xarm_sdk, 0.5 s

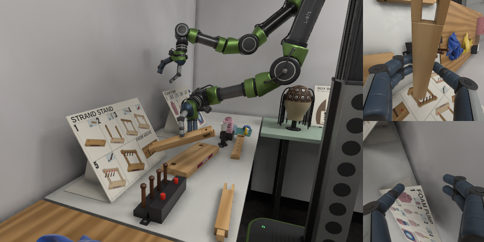R 734 24 359, 55 16 -82, 83 -23 51, 70, tips 0 -44 145, 12 43 147, -12 43 147. L 480 408 171, -9 70 -71, 24 71 67, 30, tips 0 23 144, 12 -24 146, -12 -24 146. Base. Camera 210 1177 442, 34 -91 -25, -93 -36 3
right.set_servo_cartesian([733.7, 24.3, 358.9, 148.3, -14.9, 83.7])
right.set_gripper_position(475)
right.move_thumb(0.0, -44.2, 145.5)
right.move_index(11.5, 43.3, 146.6)
right.move_middle(-11.5, 43.3, 146.6)
left.set_servo_cartesian([480.2, 408.3, 171.3, 136.8, -13.3, 173.6])
left.set_gripper_position(201)
left.move_thumb(0.0, 22.7, 144.1)
left.move_index(11.5, -24.1, 146.4)
left.move_middle(-11.5, -24.2, 146.4)
base.move(0.0, 0.0, 0.0)

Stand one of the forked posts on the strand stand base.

right.set_servo_cartesian([733.5, 24.3, 358.8, 148.3, -14.9, 83.7])
right.set_gripper_position(478)
right.move_thumb(0.0, -44.5, 145.5)
right.move_index(11.5, 43.7, 146.6)
right.move_middle(-11.5, 43.7, 146.6)
left.set_servo_cartesian([517.2, 385.8, 193.7, 137.4, -46.9, 146.0])
left.set_gripper_position(103)
left.move_thumb(0.0, 0.1, 134.5)
left.move_index(11.5, -3.1, 139.4)
left.move_middle(-11.5, -3.2, 139.4)
base.move(0.1, -0.2, 0.0)
